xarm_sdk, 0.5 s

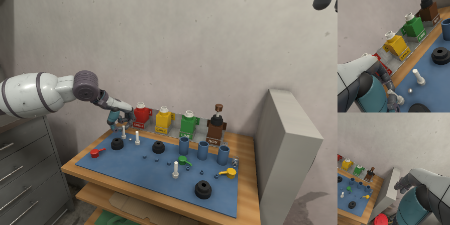R 520 -330 509, 0 0 -100, 100 0 0, 119, tips 21 -14 152, 30 130 154, 6 130 155. L 773 207 47, 0 0 -100, -96 26 0, 0, tips 24 -43 132, 27 -70 135, 9 -54 87. Camera 255 -270 472, 80 40 -44, 46 -89 2
right.set_servo_cartesian([520.4, -330.2, 509.0, 180.0, -0.2, 90.0])
right.set_gripper_position(850)
right.move_thumb(21.3, -13.6, 151.9)
right.move_index(29.9, 129.6, 153.6)
right.move_middle(5.8, 130.3, 154.5)
left.set_servo_cartesian([773.4, 207.1, 47.3, -179.9, -0.1, -105.3])
left.set_gripper_position(0)
left.move_thumb(24.3, -42.9, 132.4)
left.move_index(27.4, -70.1, 135.0)
left.move_middle(9.0, -53.6, 87.0)

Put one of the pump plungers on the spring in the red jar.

right.move_thumb(21.2, -13.5, 151.9)
right.move_index(30.0, 129.5, 153.6)
left.set_servo_cartesian([776.4, 206.8, 72.0, -179.9, -0.1, -105.3])
left.set_gripper_position(4)
left.move_thumb(25.1, -47.3, 130.6)
left.move_index(28.1, -65.6, 133.1)
left.move_middle(9.0, -53.6, 80.2)
